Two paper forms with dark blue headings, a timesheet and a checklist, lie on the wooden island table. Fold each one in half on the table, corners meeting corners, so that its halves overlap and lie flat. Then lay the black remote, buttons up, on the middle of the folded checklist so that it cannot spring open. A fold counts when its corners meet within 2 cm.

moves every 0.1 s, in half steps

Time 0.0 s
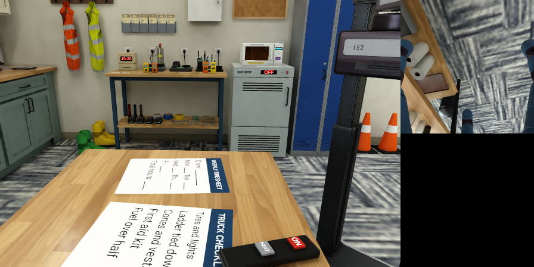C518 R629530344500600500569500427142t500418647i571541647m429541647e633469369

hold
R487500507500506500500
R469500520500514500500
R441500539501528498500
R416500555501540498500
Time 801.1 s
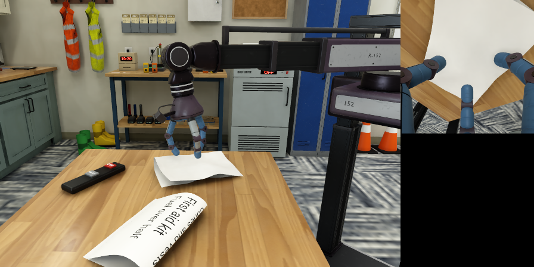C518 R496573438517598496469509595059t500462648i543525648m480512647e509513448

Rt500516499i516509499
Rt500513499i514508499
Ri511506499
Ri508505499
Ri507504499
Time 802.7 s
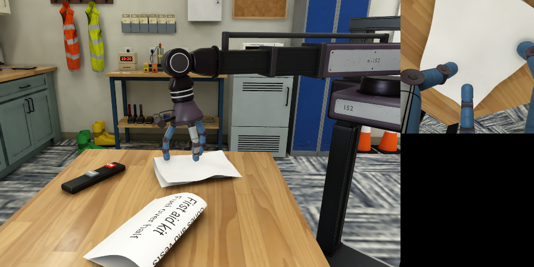C518 R496577438517598496469509595066t500477647i566538647m480511647e509516448

hold
R497498505
R493500512
R492500519
R492500519
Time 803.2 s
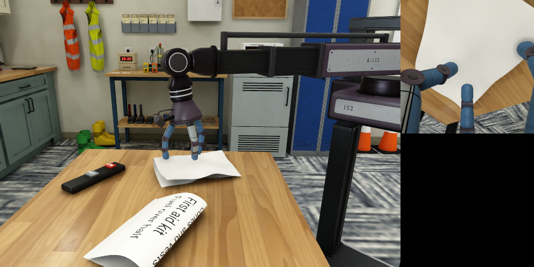C518 R495577441517598496469509595066t500477647i566538647m480511647e508516449

R492500519
R492500516
R493500512
hold
hold
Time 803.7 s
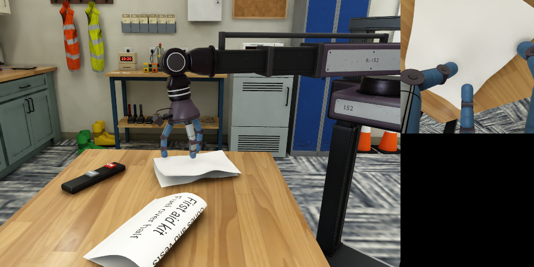C518 R493577443517598496469509595066t500477647i566538647m480511647e507516452

hold
hold
R500504500
R500516500e501516498
R500530500500498500500e501530498
R500536500e501536498
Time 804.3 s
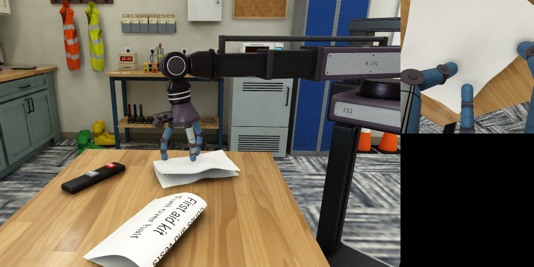C518 R493580443517598496469509595066t500477647i566538647m480511647e507519452

R500528500e501528498
R500514500
hold
hold
hold
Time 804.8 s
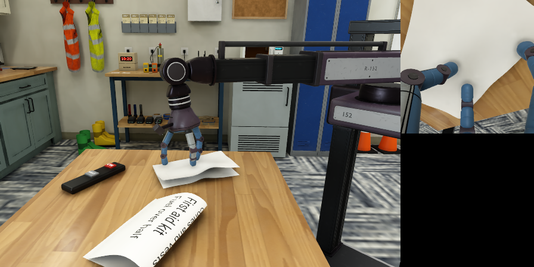C518 R493583443517598496468509594066t500477647i566538647m480511647e507522452

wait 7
R500502500
R500508500
R500512500
R500512500
hold
